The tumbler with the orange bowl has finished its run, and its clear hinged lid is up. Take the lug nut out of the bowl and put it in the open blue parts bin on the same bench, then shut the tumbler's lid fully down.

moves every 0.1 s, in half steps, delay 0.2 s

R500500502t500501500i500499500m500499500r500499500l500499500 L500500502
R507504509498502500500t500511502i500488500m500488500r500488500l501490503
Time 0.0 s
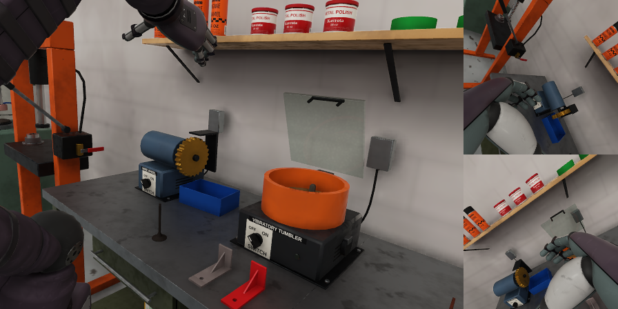C514 R467486410453534581587502550114t515476637i521609641m504609641r487610636l472611618e421535313 L359485463590529533542466416114t515524637i521391641m504391641r487390636l472389618e270513362

R518512518494506497500t500513502l501488502
R538526537487510494500t500516501i500489500m500488500r500488500l500486501
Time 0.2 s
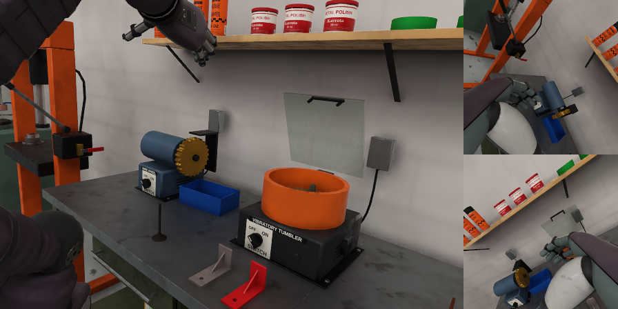C514 R467485410453534581587502550114t515476638i521609641m504609641r487610636l472610618e421535313 L359485463590529533542466416114t515524637i521391641m504391641r487390636l472389618e270513362

R558540556481516492500t500513500i500488500m500488500r500488500l500489500
R574552572477520491500t500512500i500488500m500488500r500488500l500489500e506454531
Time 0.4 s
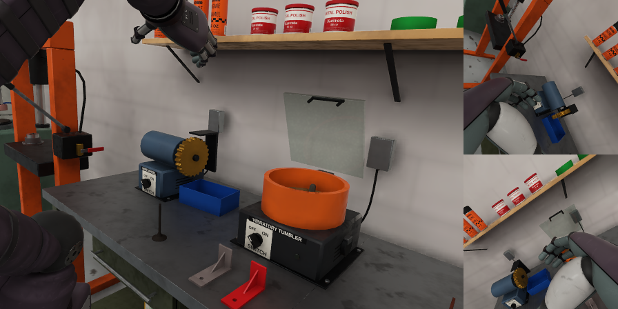C514 R469487411454536581588502548095t515488640i521598641m504598641r487599636l473599621e420535313 L359485463590529533542466416114t515524637i521391641m504391641r487390636l472389618e270513362

R583560581473524489500t500512500i500488500m500488500r500488500l500489500e505448539
R586562583471526488500t500510500i500488500m500488500r500488500l500490500
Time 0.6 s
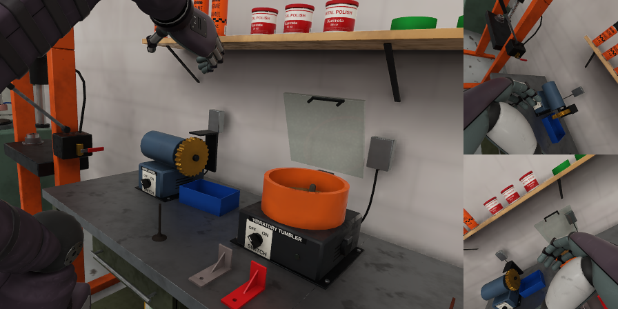C514 R474490416459541581590503544078t515497640i521590641m504590641r488590636l473591621e420532315 L359485463590529533542466416114t515524637i521391641m504391641r487390636l472389618e270513362

R588564586471526486500t500504500i500498500m500499500r500495500l500497500
R588564586471526486500t501515499i500493499m500497499r500497500l500498500
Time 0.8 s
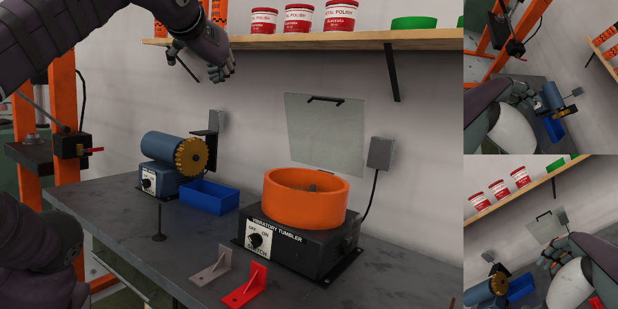C514 R481496422465549580592503538063t515505640i521582641m504582641r488583636l473583621e421528318 L359485463590529533542466416114t515524637i521391641m504391641r487390636l472389618e270513362

R590564586471526486500t500499500i500497500m500496500r500498500l500498500
R590566586471528488500t499497500m500495500
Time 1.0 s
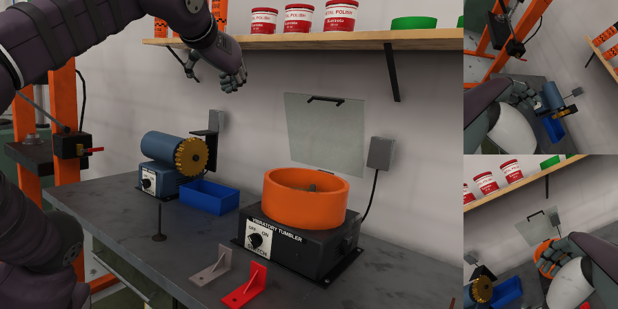C514 R489501429473556578595503531057t515508640i521579641m504580641r488579636l473581621e421522323 L359485463590529533542466416114t515524637i521391641m504391641r487390636l472389618e270513362

R590566588471528486500t500504499i500494499
R590566588471528486500t501521497i499487497m500495498
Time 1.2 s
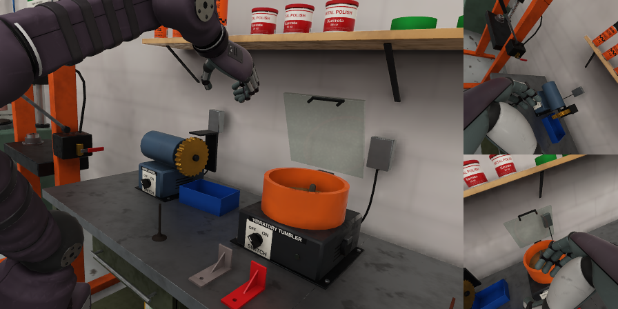C514 R497507436481563575597501524050t515511640i521575641m504576640r488577636l473579621e421516329 L359485463590529533542466416114t515524637i521391641m504391641r487390636l472389618e270513362

R590566588471526486500t500497500i500502500m499500500
R590566588473526489500t499489501m500501500
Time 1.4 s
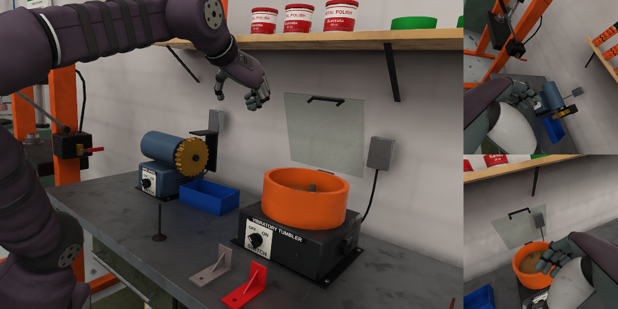C514 R504513442489570570599500516044t515515639i521571640m504575640r488577636l473579621e421509337 L359485463590529533542466416114t515524637i521391641m504391641r487390636l472389618e270513362

R590566588473526489500m500502501e528448629
R590566588473526487500e536458630
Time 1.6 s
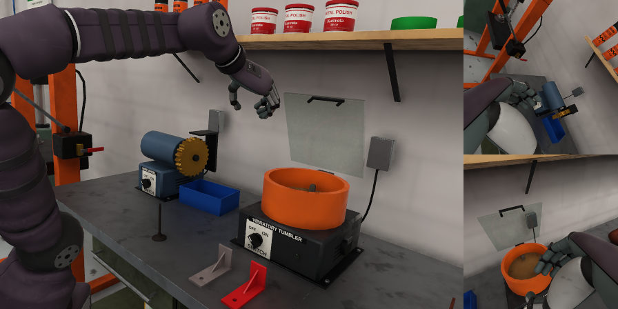C514 R512518449496576565600497509041t515516639i521571640m504574640r488577636l473579621e421503347 L359485463590529533542466416114t515524637i521391641m504391641r487390636l472389618e270513362

R590566588471526486500e546470629
R590568590471526486500
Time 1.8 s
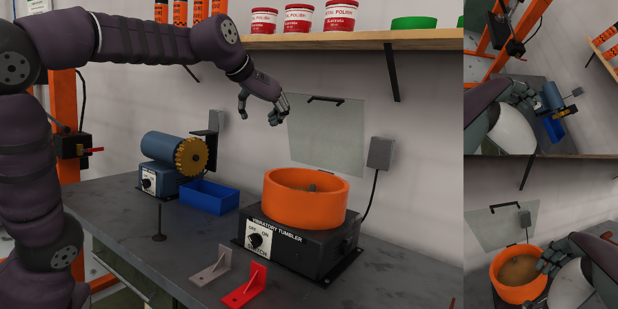C514 R518523454501580560600496504051t515509639i521575640m504575640r488577636l473579621e423499358 L359485463590529533542466416114t515524637i521391641m504391641r487390636l472389618e270513362

R590568590471526486500
R590568588473526487500
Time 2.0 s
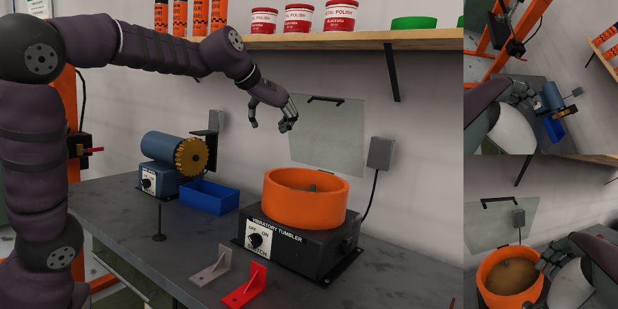C514 R528530463510585551599491496052t515509639i521576640m504575640r488577636l473579621e427496368 L359485463590529533542466416114t515524637i521391641m504391641r487390636l472389618e270513362

R590568588473526487500
R590566588473526487500
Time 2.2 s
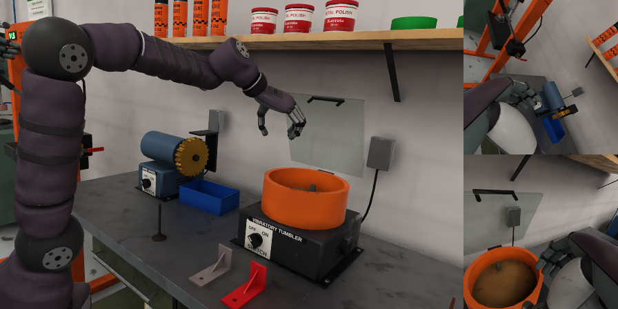C514 R534534468515588545599488491052t515509639i521576640m504575640r488577636l473579621e433495379 L359485463590529533542466416114t515524637i521391641m504391641r487390636l472389618e270513362

R590566590473526487500
R588568588475524487500
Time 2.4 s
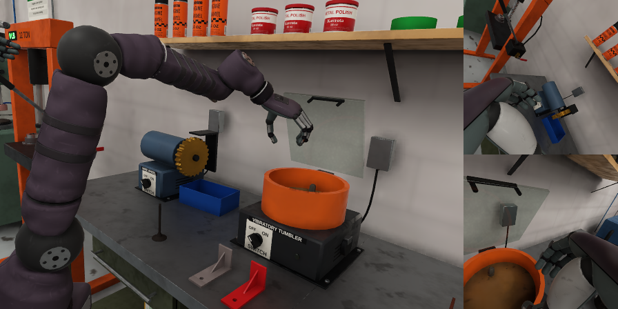C514 R544541476522592534597483483052t515509639i521576640m504575640r488577636l473579621e441496388 L359485463590529533542466416114t515524637i521391641m504391641r487390636l472389618e270513362

R584572587477522487500
R576576582481518490500
